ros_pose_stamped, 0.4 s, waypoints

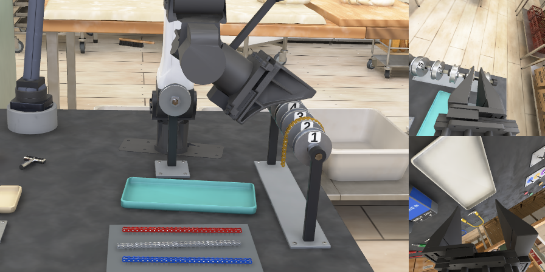R 350 -327 115, 31 29 -91, 3 95 31, 75. L 325 532 215, -19 80 -57, 97 25 4, 13. Camera 1287 473 489, -93 -8 -35, -11 99 4
right_pose: {position: {x: 0.3504, y: -0.3273, z: 0.1147}, orientation: {x: 0.039, y: 0.976, z: 0.152, w: 0.153}}
right_gripper: {position: 0.0750}
left_pose: {position: {x: 0.3254, y: 0.5318, z: 0.2146}, orientation: {x: -0.534, y: -0.707, z: -0.297, w: 0.356}}
left_gripper: {position: 0.0130}

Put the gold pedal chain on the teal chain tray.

left_pose: {position: {x: 0.3195, y: 0.5315, z: 0.1800}, orientation: {x: -0.552, y: -0.685, z: -0.299, w: 0.369}}
